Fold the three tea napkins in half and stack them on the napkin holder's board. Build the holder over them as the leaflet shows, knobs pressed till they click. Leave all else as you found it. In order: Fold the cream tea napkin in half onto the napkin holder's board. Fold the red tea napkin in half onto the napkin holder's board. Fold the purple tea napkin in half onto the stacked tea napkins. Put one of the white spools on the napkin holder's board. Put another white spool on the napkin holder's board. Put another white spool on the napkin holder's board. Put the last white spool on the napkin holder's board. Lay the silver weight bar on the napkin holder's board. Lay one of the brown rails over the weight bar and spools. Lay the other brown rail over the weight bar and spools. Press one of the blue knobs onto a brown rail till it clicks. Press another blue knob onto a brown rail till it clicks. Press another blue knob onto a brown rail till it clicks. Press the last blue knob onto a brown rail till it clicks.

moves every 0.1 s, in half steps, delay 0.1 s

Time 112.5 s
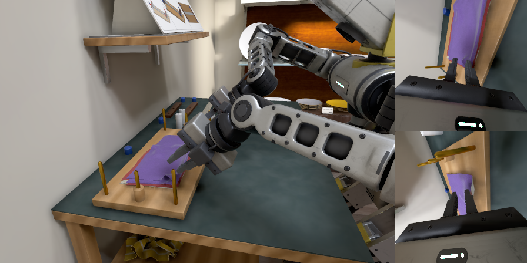C523 R500566417427566518564576484018e556509474 L486567367433564537564576486022e570536292

R529470493 L527470485
R527470494 L525472486
R516482496 L514482490
R506494499
hold
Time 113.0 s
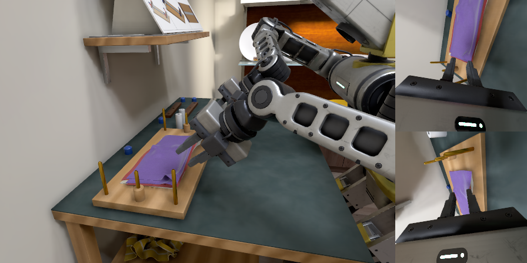C523 R505561416427566518564575485026e558505474 L490561364433564537564576486026e575536291

hold
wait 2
R514494517499492488500 L512492509498494492503
R529486536498482476503 L525482519497488486505
R538482547495478472500 L529478526496486484500
R537484545495478470500 L528480524496486484500
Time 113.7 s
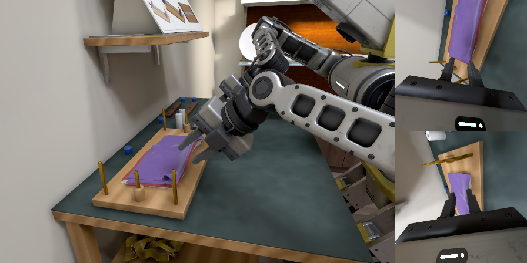C523 R509559421433574511573568490029e560504486 L494558367435569533569571488031e570534292

R536486547497478470500 L527482527498486484500
R533488554499476471500 L527484535498484484503e455470525
R529490563508476480500 L525488543502484483500e452468530
R525492570516478488503 L524490550508482484500e454470531
R520494575519478495500 L524494556510482483500e453468536
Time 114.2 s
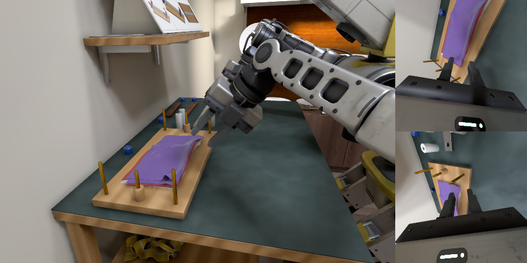C523 R518555435451587500587549508029e568505506 L501554376442578524580560499034e558527299

R517498582522478497500 L523498562511482485500e450470543
R516500587521478495500 L520498567513482485500
R516500587521476495500 L520498567513482485503
R516500587522476497500e549508552 L520500567513482485500
R516500587522478497503e553506549 L522500569513480485500
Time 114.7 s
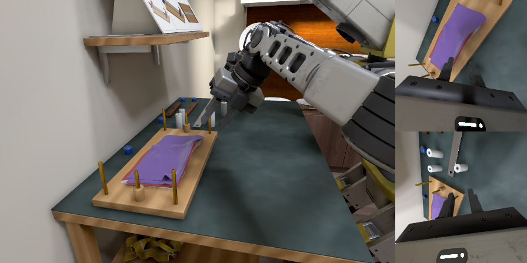C523 R523555458453588506584542535032e580508521 L507554393450583523586546519037e545520312

R514500587521478495500 L520498569513480485500
R514500587521476495500 L520498569513482485500
R514500587522476497500 L520500569513482485500
R516498587522478497500 L522498569513482485500
R516500587523478494500 L522498569511482485500
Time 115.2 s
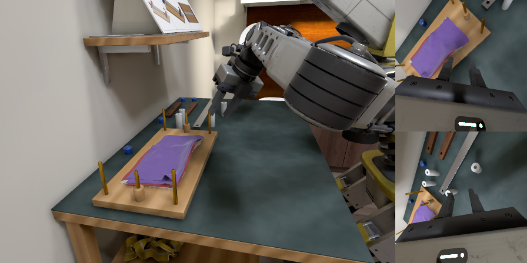C523 R528555481454588514575530560035e596513533 L513553412458587525587530539037e536515328

R514500587523476494503e560520529 L520498567511482485500e478482563
R514500587522476497500 L520500567513482485500e483484559
R514498585522478497500 L520498569513482485503
R514498583521478495500 L520498567513482485500
R512500584521476495500 L518500566513482485500
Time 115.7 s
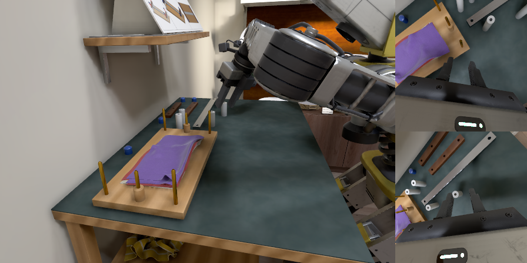C523 R532554504454586522561513578038e611520540 L518553431467590528582513556040e531512345

R511500580520476497500 L512504561511482485500
R507500572518476498503 L508508558509484488500
R501500564513478501500 L499512549507486494500
R497500558505478505500 L494516543502490500500
R494500555502478508500 L491518539500492500500
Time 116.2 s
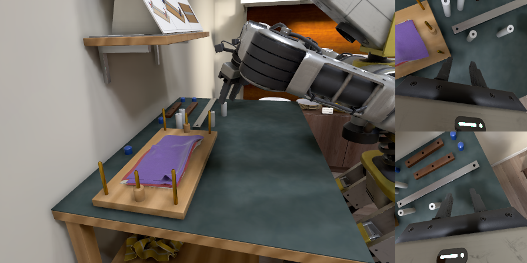C523 R534555524450583523542500591041e624528543 L520555446471591530573500568040e529512359

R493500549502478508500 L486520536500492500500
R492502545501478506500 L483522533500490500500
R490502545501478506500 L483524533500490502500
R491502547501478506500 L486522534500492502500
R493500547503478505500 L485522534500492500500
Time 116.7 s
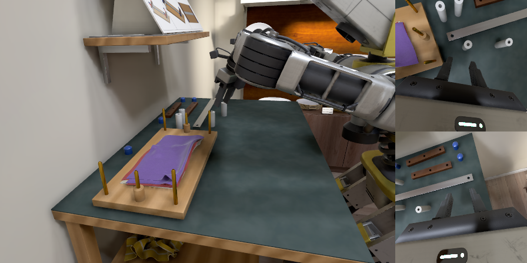C523 R532555537441580513523501597041e632533543 L517561455469591528567501574040e528514369

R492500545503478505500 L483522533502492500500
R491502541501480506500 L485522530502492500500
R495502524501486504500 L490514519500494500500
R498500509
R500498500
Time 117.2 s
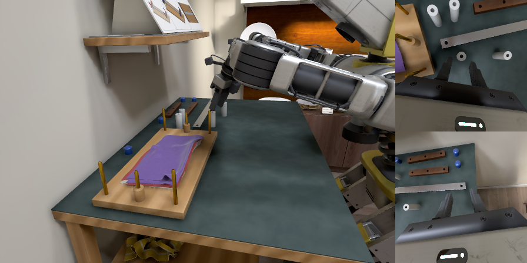C523 R530555547436577504506500600041e634534543 L513566462467591526562500578040e529517376

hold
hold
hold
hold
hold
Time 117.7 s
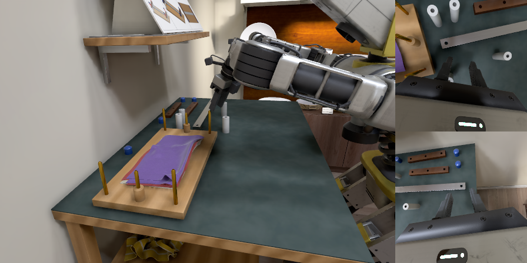C523 R530555546436577504507500600041e634534543 L513565462467591526562500578040e529517376

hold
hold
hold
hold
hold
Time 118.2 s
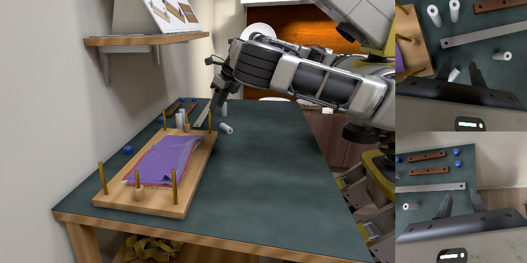C523 R530555546436577504507500600041e634534543 L513565462467591526562500578040e529517376

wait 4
L511496522500510500500
L520492542500520500500
R500500502 L527490551500524500500
L526488549500524502503
L527488551502524501500
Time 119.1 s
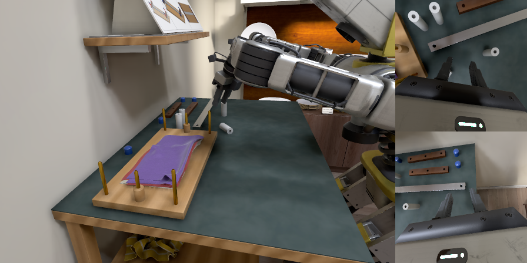C523 R530555547436577504507500600041e634534543 L518563472471591531574500567043e530517383

L526488549502524500500
L524490548500524500500
L524490548500524500500
L520496542500524500500
L517502535500520500500
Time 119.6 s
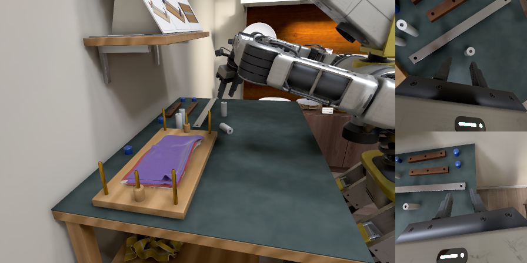C523 R530555547436577504507500600041e634534543 L525561485479591536587500549043e534518393

L510508526502512500500
L505514519
L499520513
L498522511
L499516506
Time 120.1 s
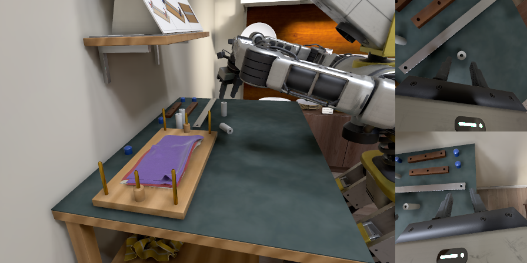C523 R530555547436577504507500600041e634534543 L526565490481591538590500544043e535521397

hold
L500500498
hold
hold
L500500500
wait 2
L497512505
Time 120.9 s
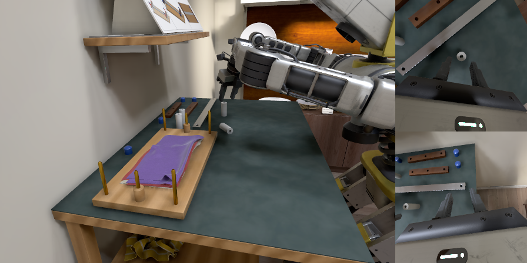C523 R530555547436577504507500600041e634534543 L526566490481590538590500545043e535521397

L494524510498500500497
L495528512
L495526512
L494528510
L492528510
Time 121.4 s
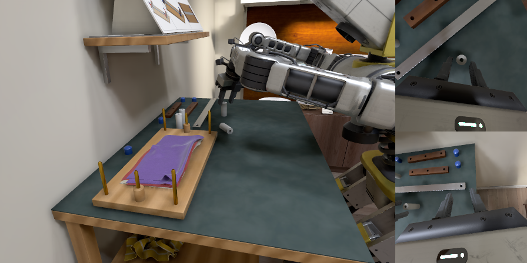C523 R530555547436577504507500600041e634534543 L525572492481591537590500545040e536525400

L495526512
L495524512500500502497
L496516507
hold
hold
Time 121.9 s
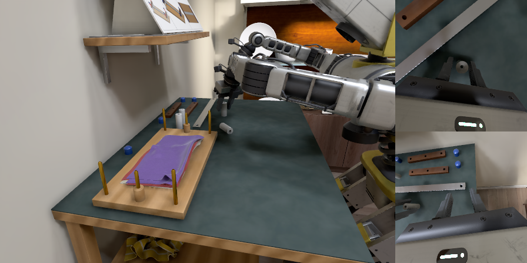C523 R530555547436577504507500600041e634534543 L523578495480591538590501545037e537528402

hold
hold
hold
L500500500500500500463
hold
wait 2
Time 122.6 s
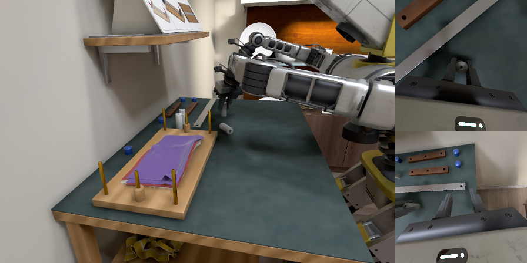C523 R530555547436577504507500600041e634534543 L523578495480591538590501545022e537528402

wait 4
L503484495500498500500
L504466493500496500500
L506458490
L506460490500498498500
L505462485500496498500
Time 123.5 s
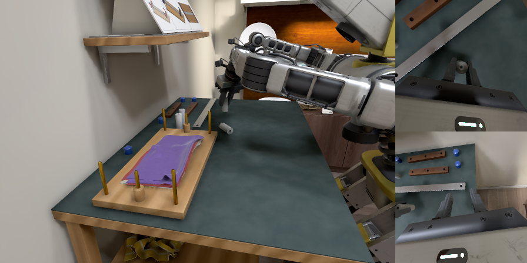C523 R530555547436577504507500600041e634534543 L524570493480591537589501546022e537524400

L505466476500496500500
L506472464500494500500
L503478450500490500500
L502482438500488500500
L501486428500486500500
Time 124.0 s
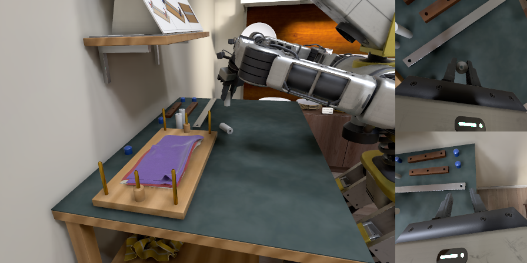C523 R530555547436577504507500600041e634534543 L525563482477590536585501553022e533518390

L502490421500486498500e482476432
L501490419498486499500e486478431
L503490419498486500500e489482429
L503490419500486500500
L501492418500486500500
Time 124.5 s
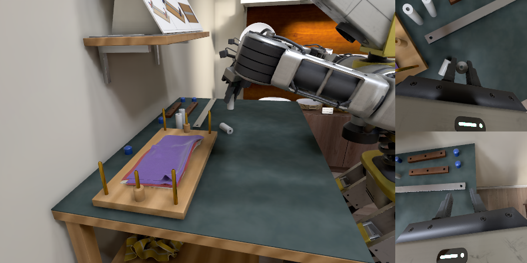C523 R530555547436577504507500600041e634534543 L526560460472590533577501564022e529513371

R500500498 L501490418498488499500
R499500496 L499490418498488499500
R499502494 L497490417500486500500
R495502487 L491490418500486500500
R491502478 L487490419498486500500
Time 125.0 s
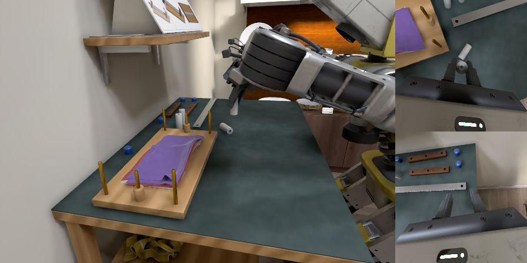C523 R529555545436577504507500600041e633534543 L525557438469590529569500573022e529512351

R489502470 L481488418498486499500
R487504464 L476488417500488498500
R484504461 L474488418500488500500
R484504457 L474488418498488500500e529504430
R486504456500498502500 L472486418498486500500e532504429
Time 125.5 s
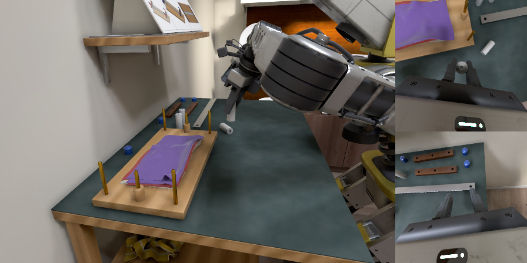C523 R526556535436577504507500600041e630533543 L519554416466591525560501580022e535514331

R486506456 L472486418500486500500e533512433
R484506457 L472488418500488500500e536516434
R484504457e471498501 L472488418500488500500
R486504456 L472488418500486500500
R486506456 L472488418498486500500
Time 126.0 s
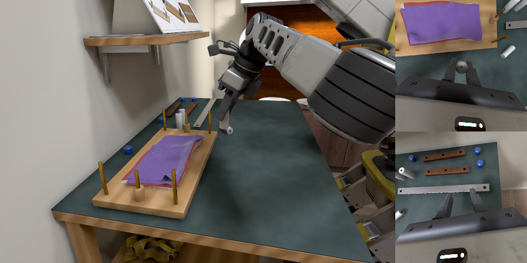C523 R521558524436577504506500600041e624531544 L511551394463591521549500587022e545518313

R483504455 L470488419498488500500
R481504455 L469488421500488500500
R479506454 L465490428500486500500
R475506448 L460492435500488500500
R473506445 L454494443498488500500
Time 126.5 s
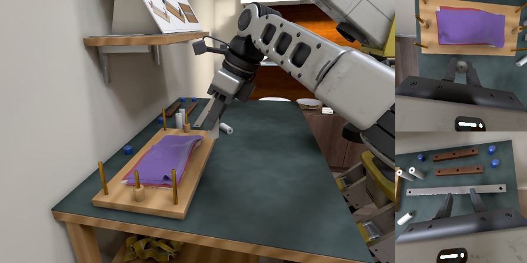C523 R516559511436577504506500600041e614529543 L502548374461591516539500592022e553523304

R470504441 L449496448498488500500
R465506440e442480483 L444498454500490500500
R463508441 L442498456500490500500e500498500
R465506438 L443498458500488500500
R467506440 L442498462500488502500
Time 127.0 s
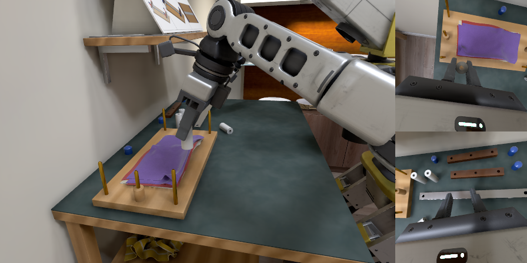C523 R507561495436577504506500600041e598525538 L488547361460591512529501596022e553524304

R466506444 L441502467500490502500
R470506450 L442500473498490500500
R474506459 L444498482
R476504469 L445500493
R480504476 L445502501
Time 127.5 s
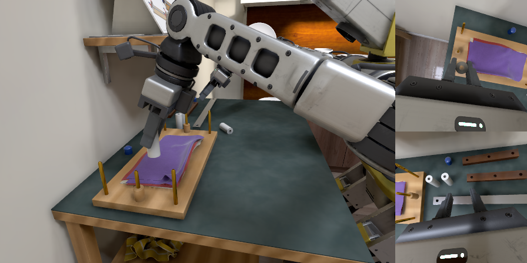C523 R499562482436577504506500600041e585523531 L472547355460591509523501597022e548523309

R483504479 L446500507
R483504481 L447500509
R483502481 L447502509
R484502483 L448502508
R484504483 L451502510
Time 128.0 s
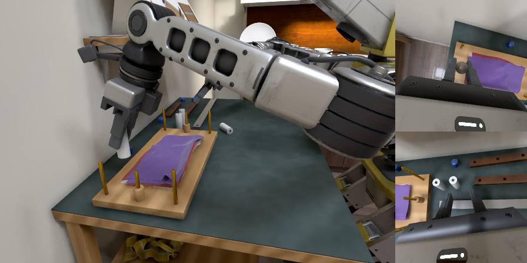C523 R494563477436577504506500600041e580523527 L458548357460591509523501597022e540521319

R484504485 L453502509
R485506487 L457504508
R486508491 L466506506
R486510493 L477508506
R489510496 L486512503
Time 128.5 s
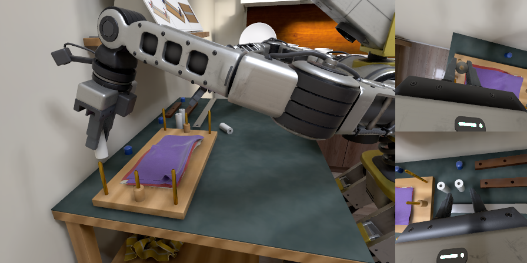C523 R490565474436577504506500600041e576524524 L447549359459591508523501597022e534521328

R489510498 L492512502
R494508499 L498508500
L500502500
hold
hold
hold
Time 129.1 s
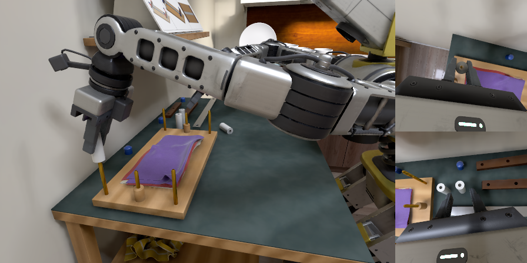C523 R489567474436577504506500600041e575525523 L446551359459591508523501597022e533522329

L500500500
L499504502502500501500
L499508502
L500512500
L500512500
L500512500
L500510500
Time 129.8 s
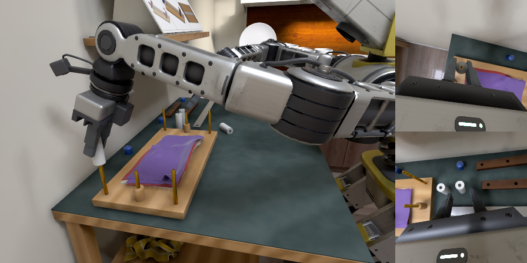C523 R489566474436576504506500600041e575525523 L446554359459590509523500597022e534523328

L500510500
L500512500
L500512500
L500512500
L500510500e503496497
